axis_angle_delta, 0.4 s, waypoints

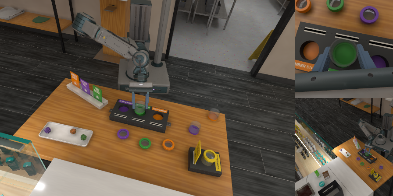R 500 -3 79, 59 2 -81, 2 -100 -1, 51. Camera 1151 -70 748, -72 11 -68, 5 99 10

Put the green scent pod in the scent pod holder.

position: -0.4 0.4 -0.4; gripper: 4.8
